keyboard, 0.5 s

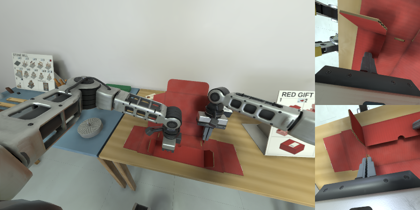R 226 435 282, -5 96 -26, -98 0 21, 3. L 51 472 249, 0 100 0, 21 0 98, 0. Base. Camera 1260, 0 64 77, 100 0 0

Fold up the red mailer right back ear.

R> a2 f12 s12 i13 l3 x3
